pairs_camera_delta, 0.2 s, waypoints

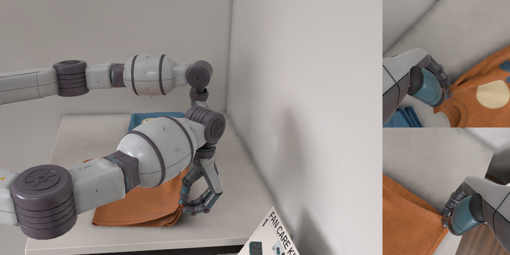R -17 209 1357, -63 72 30, 78 58 25, 0, tips 22 53 150, 29 71 154, 6 67 152. L -21 58 1721, -63 72 29, -77 -58 -25, 0, tips 24 -53 151, 31 -73 155, 7 -69 153. Base. Camera 775, 3 -92 -39

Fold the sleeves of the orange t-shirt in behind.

R: position x=+14 y=+8 z=+4 rotation rx=+0.0 ry=-0.4 rz=+1.0 thumb thumb_x=+3 thumb_y=+22 thumb_z=-10 index index_x=+0 index_y=-18 index_z=-7 middle middle_x=+0 middle_y=-4 middle_z=-2 | L: position x=+13 y=+10 z=+3 rotation rx=+0.0 ry=-0.4 rz=+1.0 thumb thumb_x=+1 thumb_y=-24 thumb_z=-11 index index_x=-1 index_y=+20 index_z=-8 middle middle_x=+0 middle_y=+6 middle_z=-3
